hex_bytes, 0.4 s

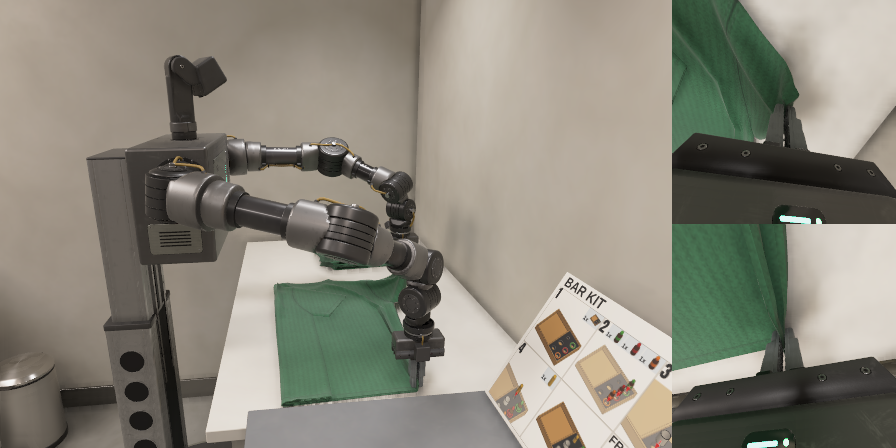R 176 652 951, 0 100 0, 99 0 11, 5. L 201 576 1457, 0 100 0, 99 0 10, 4. Base. Camera 1470, 0 27 96, 100 2 0

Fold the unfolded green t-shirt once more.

7F97CD7577F17F47F4F0F7F46D06B27CD7FF800F1E800800800
